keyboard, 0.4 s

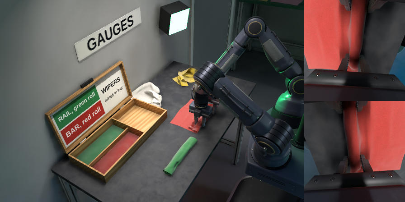R 259 1049 1229, 0 100 0, -83 0 56, 37. L 188 1049 1125, 0 100 0, 83 0 -56, 30. Base. Camera 1068, -4 62 79, 100 7 0

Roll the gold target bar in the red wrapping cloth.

R> d2 r1 s2 x29 L> d3 r1 s2 x22
